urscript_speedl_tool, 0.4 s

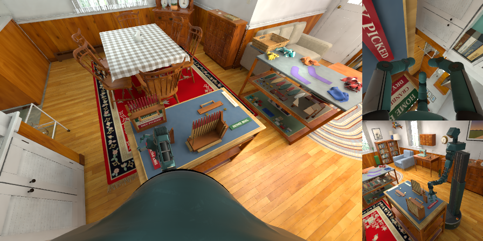R -249 740 346, -81 58 11, -58 -82 5, 32, tips 0 -28 151, 20 11 151, -20 11 151. Base. Camera 1726, 0 81 59, 100 0 0

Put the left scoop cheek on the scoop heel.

speedl(in_tool([-0.076, 0.043, 0.009, 0.90, 0.36, -0.74]), a=5)
rq_move(186)
set_thumb([0.000, -0.012, 0.006])
set_index([0.022, 0.013, 0.008])
set_middle([-0.021, 0.012, 0.008])
set_base([0.000, 0.000, 0.000])
